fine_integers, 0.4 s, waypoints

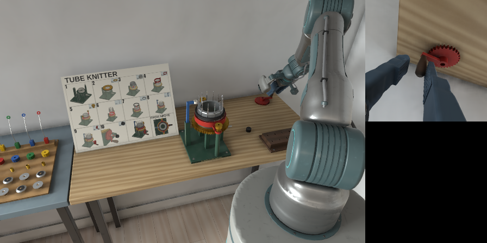R 777 -113 51, 52 23 -83, -39 92 1, 32. Base. Camera -370 258 727, 80 4 -60, 4 -100 -3
77717,-11297,5063,-4972,25036,1684,3200,0,0,0

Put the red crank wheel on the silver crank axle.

77725,-11287,5016,-4964,24960,1681,0,-1,1,-1
